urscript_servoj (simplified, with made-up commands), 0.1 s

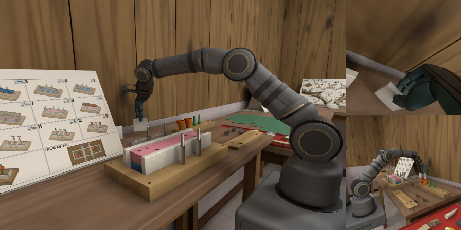R joints -11 39 8 59 -36 60 59, 641 92 76, 0 0 -100, 86 -51 0, 8, tips 13 29 104, 20 49 106, 6 49 105. Torso joints 416. Base. Camera -6 598 238, 66 -73 -18, -74 -67 -1
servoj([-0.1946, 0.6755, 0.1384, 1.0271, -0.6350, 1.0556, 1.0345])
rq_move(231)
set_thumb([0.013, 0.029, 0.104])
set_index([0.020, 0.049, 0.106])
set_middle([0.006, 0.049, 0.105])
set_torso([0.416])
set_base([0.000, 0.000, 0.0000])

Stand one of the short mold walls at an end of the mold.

servoj([-0.2239, 0.4707, 0.1255, 1.2288, -0.6360, 1.1071, 1.1237])
rq_move(255)
set_thumb([0.014, 0.038, 0.102])
set_index([0.019, 0.044, 0.104])
set_middle([0.005, 0.045, 0.103])
set_base([0.000, 0.000, 0.0001])
